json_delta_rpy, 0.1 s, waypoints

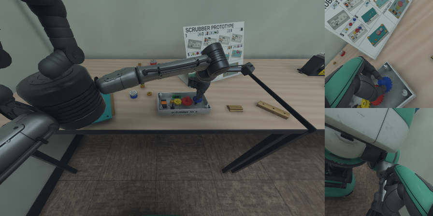R 318 106 314, -1 0 -100, -91 41 1, 10, tips 18 29 106, 17 65 108, 6 43 74, -10 40 66, -22 39 60. L 625 -161 60, 0 0 -100, -99 12 0, 5, tips 16 -31 124, 16 -57 126, 7 -45 63, -10 -43 56, -22 -42 51. Base. Head 0 26. Camera 244 0 371, 69 0 -72, 0 -100 0

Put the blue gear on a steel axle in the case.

{"right": {"position": {"x": 0.6, "y": 1.4, "z": 0.3}, "rotation": {"roll": -0.1, "pitch": 0.2, "yaw": 0.0}, "grip": 0.09, "thumb": {"thumb_x": 0.0, "thumb_y": 0.4, "thumb_z": 0.1}, "index": {"index_x": -0.2, "index_y": -0.1, "index_z": -0.1}, "middle": {"middle_x": 0.0, "middle_y": 0.3, "middle_z": -1.4}, "ring": {"ring_x": -0.3, "ring_y": 0.5, "ring_z": -0.2}, "little": {"little_x": 0.2, "little_y": 0.0, "little_z": 0.0}}, "left": {"position": {"x": -0.1, "y": 0.7, "z": -2.0}, "rotation": {"roll": 0.0, "pitch": 0.1, "yaw": -3.0}, "grip": 0.00, "thumb": {"thumb_x": 0.8, "thumb_y": -9.6, "thumb_z": -2.7}, "index": {"index_x": 1.2, "index_y": 9.2, "index_z": -3.1}, "middle": {"middle_x": 0.0, "middle_y": 0.1, "middle_z": 0.6}, "ring": {"ring_x": -0.2, "ring_y": -0.3, "ring_z": -0.3}, "little": {"little_x": 0.7, "little_y": 0.8, "little_z": 0.7}}, "base": {"forward": 0.3, "left": -0.1, "turn_left": 0.0}, "head": {"pan": 0.5, "tilt": 0.5}}
